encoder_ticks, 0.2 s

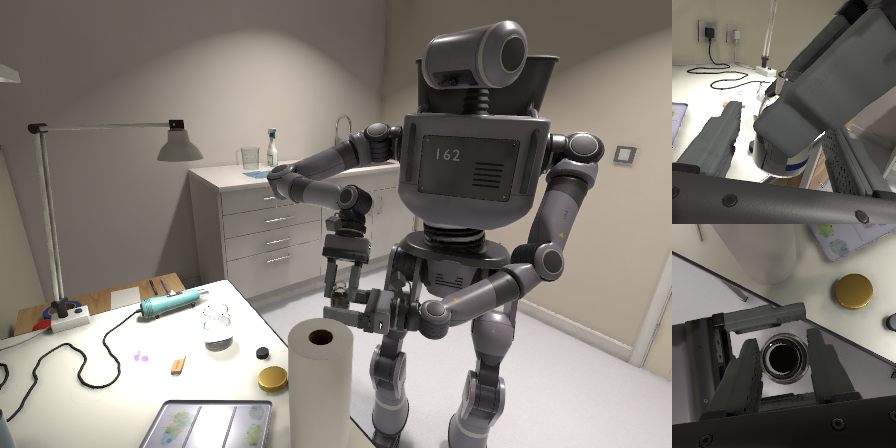R joints 55 52 -70 122 -141 77 63, 464 -207 183, 54 6 -84, 9 -100 -1, 40. L joints 39 -10 -57 45 -47 39 -110, 463 -219 156, 11 -99 -1, -99 -11 0, 71. Torso joints 388. Camera 1073 12 566, -88 -34 -33, -37 93 3
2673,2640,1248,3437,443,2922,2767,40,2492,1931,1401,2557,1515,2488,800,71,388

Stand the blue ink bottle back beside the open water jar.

2673,2640,1249,3437,443,2923,2767,0,2492,1931,1401,2558,1515,2488,800,71,388
